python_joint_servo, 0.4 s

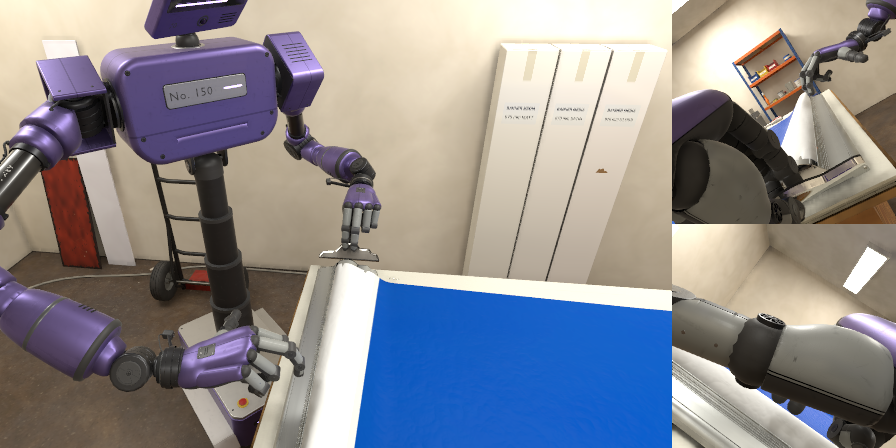R joints 65 49 -100 85 -147 -28 -145, 802 -177 984, 34 63 -70, 36 60 71, 74, tips 210 24 97, 37 124 219, 7 124 219, -16 59 116, -28 52 140. L joints -38 21 17 132 84 -48 -57, 437 323 968, 38 -42 -83, -66 51 -56, 2, tips 26 -68 217, 41 -96 218, 11 -96 218, -18 -75 98, -39 -73 89. Torso joints 656. Camera 1471 -507 1840, -69 51 -51, 60 80 -1
right.servo_j([1.129, 0.855, -1.744, 1.491, -2.564, -0.491, -2.524])
right.gripper.move(0.074)
right.move_thumb(0.210, 0.024, 0.097)
right.move_index(0.037, 0.124, 0.219)
right.move_middle(0.007, 0.124, 0.219)
right.move_ring(-0.016, 0.059, 0.116)
right.move_little(-0.028, 0.052, 0.140)
left.servo_j([-0.656, 0.363, 0.305, 2.308, 1.466, -0.829, -0.988])
left.gripper.move(0.002)
left.move_thumb(0.026, -0.068, 0.217)
left.move_index(0.041, -0.096, 0.218)
left.move_middle(0.011, -0.096, 0.218)
left.move_ring(-0.018, -0.075, 0.098)
left.move_little(-0.039, -0.073, 0.089)
torso.move(0.656)

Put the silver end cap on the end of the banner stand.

right.servo_j([1.127, 0.837, -1.754, 1.469, -2.584, -0.501, -2.534])
right.move_ring(-0.016, 0.057, 0.118)
right.move_little(-0.022, 0.055, 0.137)
left.servo_j([-0.643, 0.364, 0.285, 2.292, 1.475, -0.825, -1.053])
left.gripper.move(0.000)
left.move_thumb(0.026, -0.082, 0.213)
left.move_index(0.040, -0.090, 0.216)
left.move_middle(0.010, -0.089, 0.214)
left.move_ring(-0.018, -0.076, 0.097)
left.move_little(-0.038, -0.073, 0.089)
